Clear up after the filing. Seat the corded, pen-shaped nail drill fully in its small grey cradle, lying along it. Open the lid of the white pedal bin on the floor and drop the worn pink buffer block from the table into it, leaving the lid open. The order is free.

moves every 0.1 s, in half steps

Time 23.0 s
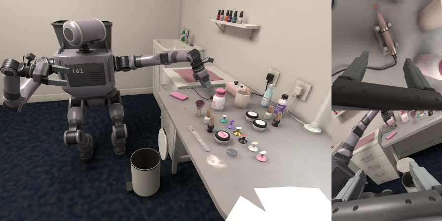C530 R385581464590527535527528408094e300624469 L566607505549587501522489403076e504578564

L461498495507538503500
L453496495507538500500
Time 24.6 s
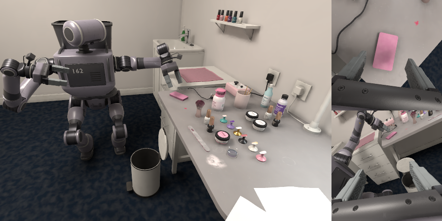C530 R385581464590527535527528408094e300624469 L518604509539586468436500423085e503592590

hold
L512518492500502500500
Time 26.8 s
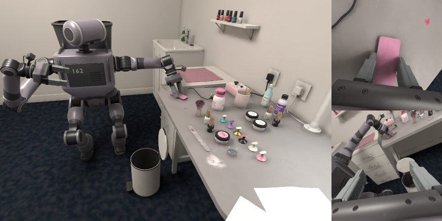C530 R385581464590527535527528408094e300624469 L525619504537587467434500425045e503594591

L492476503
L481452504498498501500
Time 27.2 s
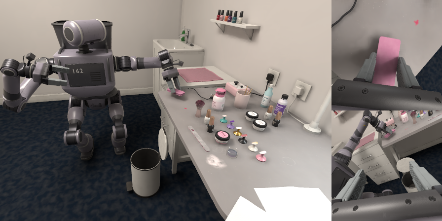C530 R385581464590527535527528408094e300624469 L517611502537587467437497422045e503592589

L405472460492478510500
L400484459492476510500e504450442
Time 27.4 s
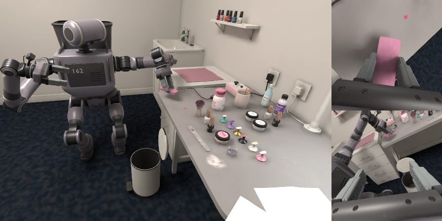C530 R385581464590527535527528408094e300624469 L506608498537587467445492417045e504588583

L395494460492476510500
L396498464491474511500
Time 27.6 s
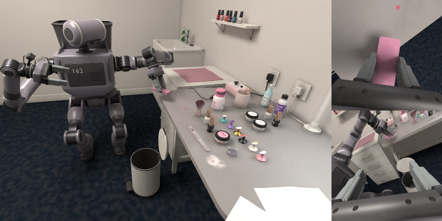C530 R385581464590527535527528408094e300624469 L495608494537587468453488413045e505582576

L395516467492470510500
L402532470494468509500
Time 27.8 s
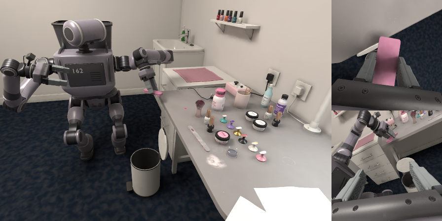C530 R385581464590527535527528408094e300624469 L484610491538588470464485408045e504577568

L417558474500466507500e481466416
L438582479503462505500e478478414
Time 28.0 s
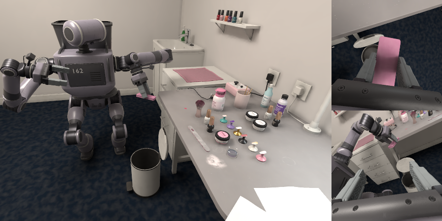C530 R385581464590527535527528408094e300624469 L476617488540589476476485404045e502573558

L455596484507462503500e477496416
L467604486510466500500
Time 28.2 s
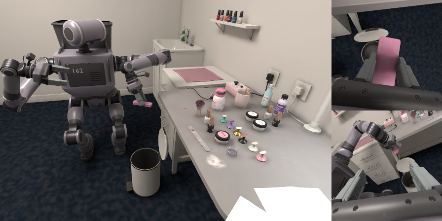C530 R385581464590527535527528408094e300624469 L471628486542589485490488401045e499572549

L479606487514468500500
L487608487516468499500
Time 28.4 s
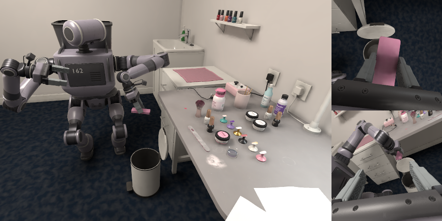C530 R385581464590527535527528408094e300624469 L469640485544590496502494400045e496575540

L492608484516470499500
L496608481519474499500e463542431
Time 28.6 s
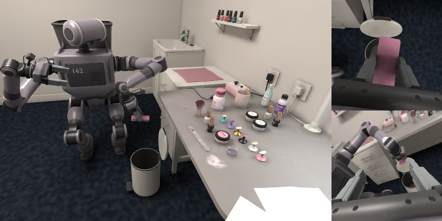C530 R385581464590527535527528408094e300624469 L468652483545589506513501401045e493580532

L503606479519476499500
L506604477519476499500
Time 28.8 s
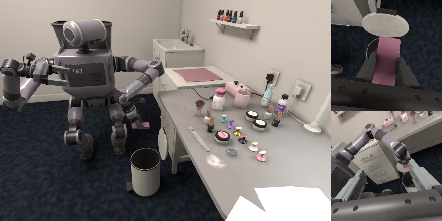C530 R385581464590527535527528408094e300624469 L469663481544588517522508403045e489585524

L507606478518476498500
L506608481514478495500
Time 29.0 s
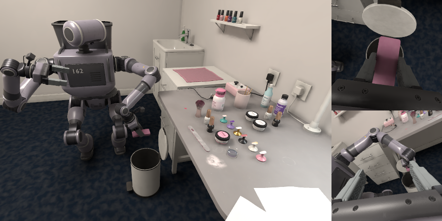C530 R385581464590527535527528408094e300624469 L470675479543586527531514406045e484593518

L507606486510478493500
L507606493504478492500
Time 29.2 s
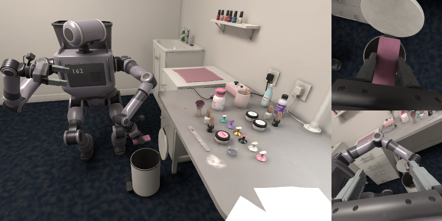C530 R385581464590527535527528408094e300624469 L470687477542584534540517410045e478601514

L502604506497478488500
L499602520489476483500
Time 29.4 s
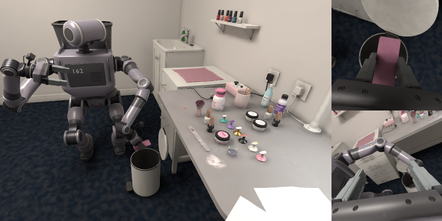C530 R385581464590527535527528408094e300624469 L470698479544582537548513413045e473609512

L497598528486478483500
L497592531485482486500
